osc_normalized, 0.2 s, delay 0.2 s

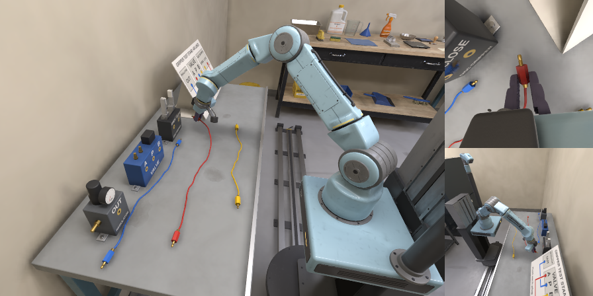R 640 -313 62, 32 -16 -93, -45 -89 0, 15. Camera 383 562 608, 12 -78 -62, -98 -18 4

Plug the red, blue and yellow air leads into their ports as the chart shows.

[0.016, 0.018, 0.018, -0.004, 0.000, 0.234, 1.00]
